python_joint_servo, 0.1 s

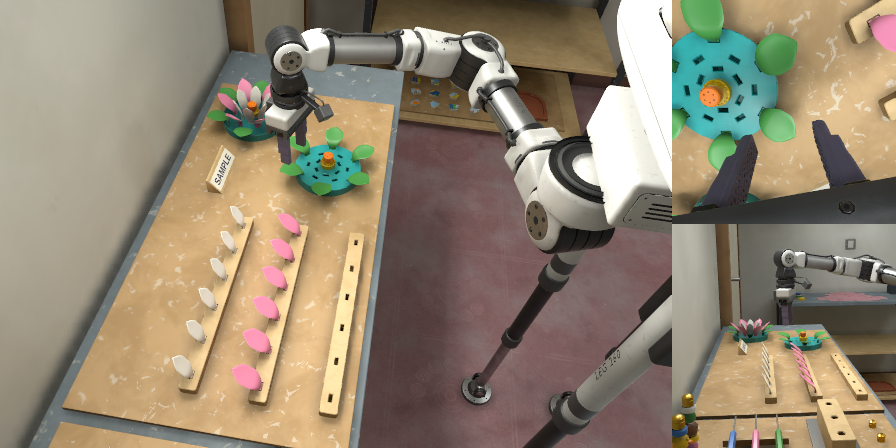R joints 71 96 -81 96 98 -99 43, 720 -200 924, -3 1 -100, 29 96 0, 51. Torso joints 571. Base. Camera 534 580 1652, 7 -63 -77, -99 -16 4
arm.servo_j([1.231, 1.674, -1.422, 1.668, 1.709, -1.735, 0.754])
arm.gripper.move(0.051)
torso.move(0.571)
base.move(0.000, 0.000, 0.000)

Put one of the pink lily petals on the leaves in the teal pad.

arm.servo_j([1.169, 1.667, -1.414, 1.756, 1.729, -1.747, 0.759])
torso.move(0.573)
